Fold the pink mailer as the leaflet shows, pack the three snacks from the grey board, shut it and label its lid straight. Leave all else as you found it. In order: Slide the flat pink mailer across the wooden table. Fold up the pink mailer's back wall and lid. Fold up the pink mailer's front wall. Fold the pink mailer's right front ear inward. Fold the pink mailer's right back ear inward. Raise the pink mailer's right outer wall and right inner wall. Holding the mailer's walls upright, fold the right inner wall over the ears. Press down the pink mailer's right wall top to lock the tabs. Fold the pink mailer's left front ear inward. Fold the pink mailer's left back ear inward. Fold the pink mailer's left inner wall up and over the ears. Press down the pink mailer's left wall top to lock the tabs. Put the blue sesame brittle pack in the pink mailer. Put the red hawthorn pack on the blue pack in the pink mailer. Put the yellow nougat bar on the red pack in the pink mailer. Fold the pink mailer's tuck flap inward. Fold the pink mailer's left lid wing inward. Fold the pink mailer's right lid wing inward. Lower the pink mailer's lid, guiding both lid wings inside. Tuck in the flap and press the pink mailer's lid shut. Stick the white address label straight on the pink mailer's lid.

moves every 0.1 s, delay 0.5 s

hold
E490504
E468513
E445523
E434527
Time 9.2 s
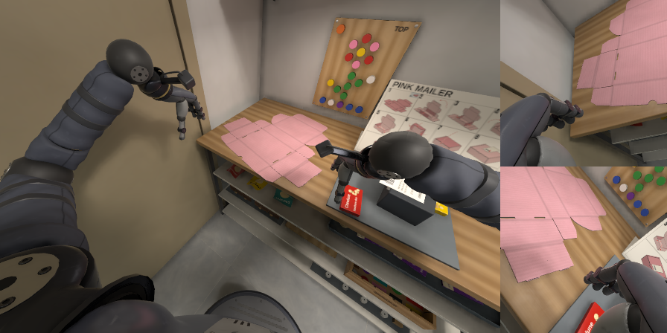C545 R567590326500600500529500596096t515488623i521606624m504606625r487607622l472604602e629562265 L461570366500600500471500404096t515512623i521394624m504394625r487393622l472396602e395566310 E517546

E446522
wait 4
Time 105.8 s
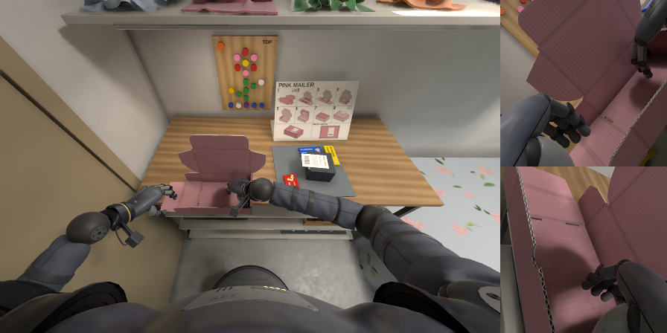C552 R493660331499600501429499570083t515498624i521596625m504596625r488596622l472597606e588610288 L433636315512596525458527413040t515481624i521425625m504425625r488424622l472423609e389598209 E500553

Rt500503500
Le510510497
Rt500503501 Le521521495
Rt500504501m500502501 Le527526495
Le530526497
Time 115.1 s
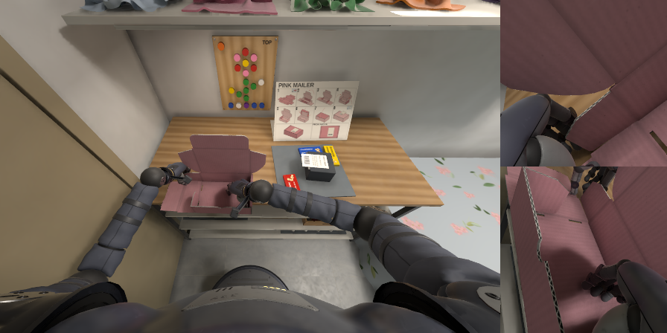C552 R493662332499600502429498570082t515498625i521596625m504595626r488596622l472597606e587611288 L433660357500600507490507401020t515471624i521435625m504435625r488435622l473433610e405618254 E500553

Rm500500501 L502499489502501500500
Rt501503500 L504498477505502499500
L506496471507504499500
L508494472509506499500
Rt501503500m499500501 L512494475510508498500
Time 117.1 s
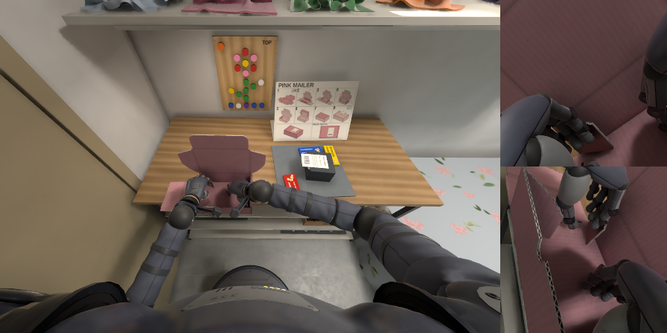C552 R493662332499600502428498570083t515498624i521596625m504596625r488596622l472597606e587611288 L461655345502589546496546412020t515471624i521437625m504435625r488435622l473433610e432630225 E500553

Rm501500500
hold
Rt501502500
Rt501502500
hold
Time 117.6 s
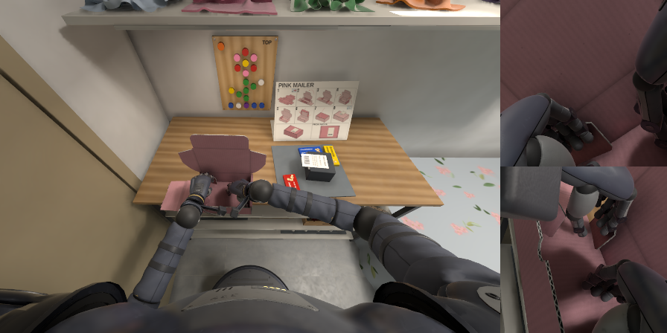C552 R493662332499600502428498570082t515498625i521596625m504596626r488596622l472597606e587611288 L463656347502587550496550413021t515471624i521435626m504436626r488435622l473433610e433630227 E500553

hold
L498489490
L496476480m500499500
L493462481
L488455485
L477465481
Rt500502500 L466481474498500500500m500501500
L459495470497500500500
L457503468497500500500
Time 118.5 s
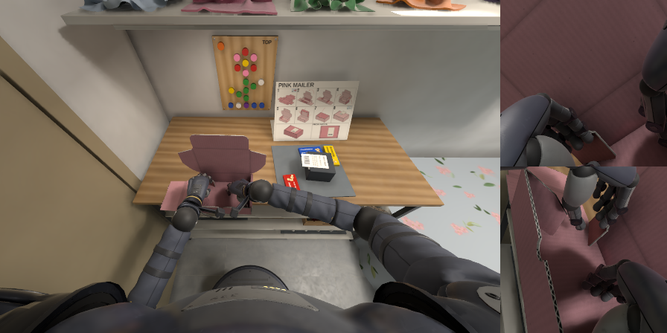C552 R493662332499600502429498570083t516498624i521596625m504596625r488596622l472597606e587611288 L461649341502587550496550413021t515471624i521435626m504435626r488435622l473433610e429628222 E500553

Rt500502501 L457506468498500500500
L459507467498500500500
L464513465500500500500
L470520462504500500500
L477528459508499500500
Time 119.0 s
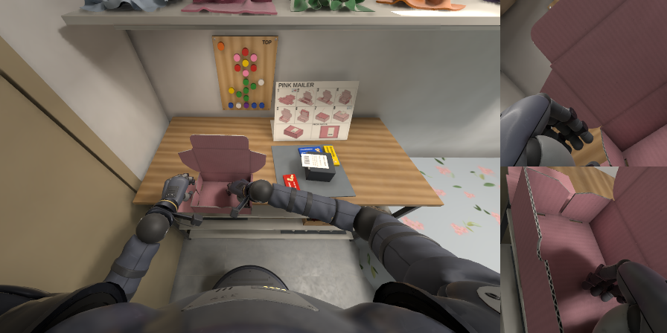C552 R493662332499600502429498570083t515498624i521596625m504596625r488596622l472597606e587611288 L445636328502588547496547412021t515471624i521435626m504435626r488435622l473433610e410616209 E500553

Rm500501501 L485531460510499500500
Rt500502500 L493521475
L498507492502500500500
hold
R501506499t500501500
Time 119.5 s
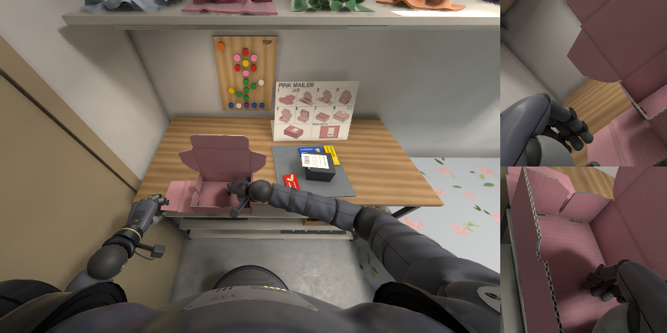C552 R493662332499600501429498570083t515498625i521596625m504595625r488596622l472597606e587611288 L426643309502587550496550413020t515471624i521435626m504436626r488435622l473433610e409598185 E500553

hold
Rm501501500
Rt500501500 L501500501
hold
hold
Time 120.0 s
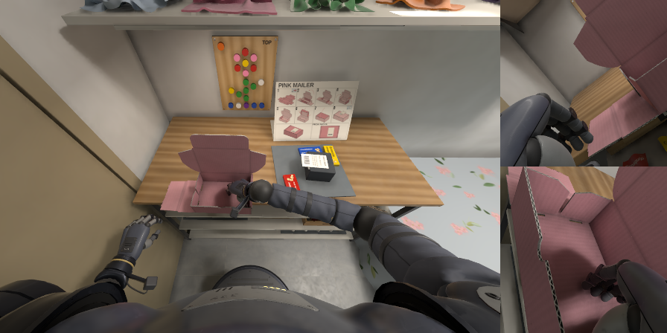C552 R493662332499600502429498570083t515498624i521596625m504595626r488596622l472597606e587611288 L423650300502583556497556417021t515471624i521435626m504436626r488435622l473433610e416596179 E500553

hold
Lt500508500i500492500m500491500r500491500l500492500
Lt500517500i500483500m500487500r500483500l500487500
L500500501t500524500i500477500m500480500r500476500l499477499
Rm501500500 Lt500527500i500474499m500477500r500479500l499476496
Lt500524499i500474498m500472500r500475500l499476492
Lt500527493i500474493m500469494r500478497l500480489
